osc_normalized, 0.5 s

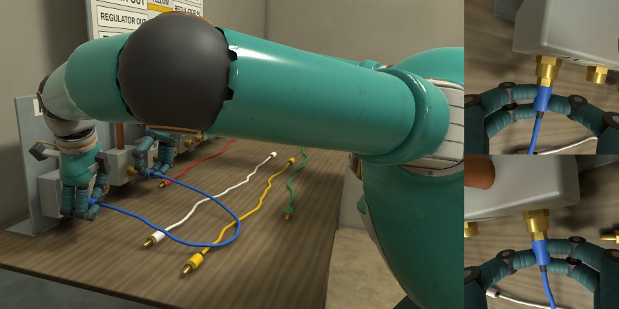R 604 51 52, 19 39 -90, -9 -91 -41, 8, tips 0 -13 128, 12 12 130, -12 11 130. L 605 231 53, 21 -39 -90, 12 -90 42, 8, tips 0 14 129, 12 -12 131, -12 -10 130. Base. Camera 162 751 325, 31 -91 -26, -94 -33 1

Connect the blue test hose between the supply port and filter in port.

[-0.005, -0.006, 0.010, 0.000, 0.000, 0.000, 0.58, 0.000, -0.200, 0.114, 0.000, 0.192, 0.075, 0.000, 0.195, 0.080, -0.025, 0.007, 0.013, 0.000, 0.000, 0.000, 0.59, 0.000, 0.201, 0.104, 0.000, -0.196, 0.072, 0.000, -0.189, 0.075, 0.000, 0.000, 0.000]
